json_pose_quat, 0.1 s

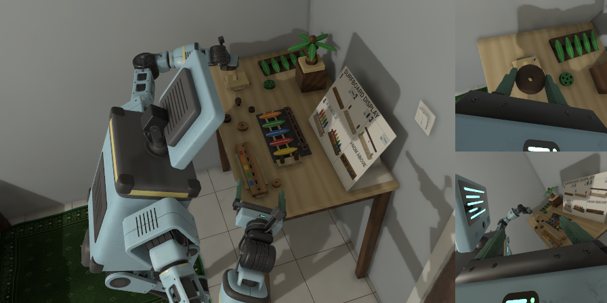R 361 -278 436, 33 94 -7, 86 -33 -39, 110. L 497 661 160, 34 59 -73, 87 -49 1, 55. Base. Camera 190 -958 1379, 9 66 -74, 96 -25 -10
{"right": {"position": [0.361, -0.278, 0.436], "rotation": [0.499, -0.668, -0.297, -0.465], "gripper": 0.110}, "left": {"position": [0.497, 0.661, 0.160], "rotation": [0.181, -0.804, -0.470, -0.317], "gripper": 0.055}, "base": [0.000, 0.000, 0.000]}

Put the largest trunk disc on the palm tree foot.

{"right": {"rotation": [0.499, -0.669, -0.296, -0.464]}, "left": {"position": [0.513, 0.684, 0.159], "gripper": 0.045}}
